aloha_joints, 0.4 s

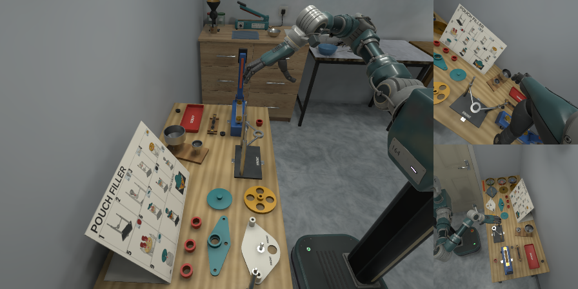R joints 6 105 20 124 -86 72 -139, 430 -300 357, 0 1 -100, 100 -2 0, 96, tips 15 -36 106, 21 130 107, 4 130 108, -13 131 104, -31 124 85. Torso joints 632. Base. Camera 639 461 734, -3 -76 -65, -100 3 0
[0.102, 1.840, 0.341, 2.159, -1.497, 1.265, -2.430, 1.00, 0.015, -0.036, 0.106, 0.021, 0.130, 0.107, 0.004, 0.130, 0.108, -0.013, 0.131, 0.104, -0.031, 0.124, 0.085, 0.632, 0.000, 0.000, 0.000]

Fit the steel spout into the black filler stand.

[0.254, 1.787, 0.185, 2.134, -1.529, 1.289, -2.406, 1.00, 0.015, -0.036, 0.106, 0.021, 0.130, 0.107, 0.004, 0.130, 0.108, -0.013, 0.130, 0.104, -0.031, 0.125, 0.084, 0.632, 0.000, 0.000, 0.000]
